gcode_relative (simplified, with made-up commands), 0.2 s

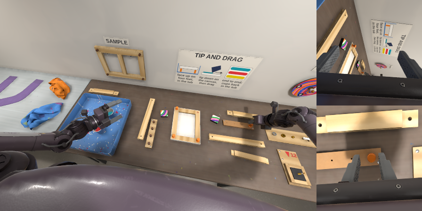R 589 -502 64, 37 1 -93, 1 -100 -1, 34. L 444 286 203, 79 -55 -26, 21 -15 97, 110. Base. Camera 126 13 766, 56 11 -82, 19 -98 0

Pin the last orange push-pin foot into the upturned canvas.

T1 G91 G1 X-0.1 Y-2.1 Z-0.6
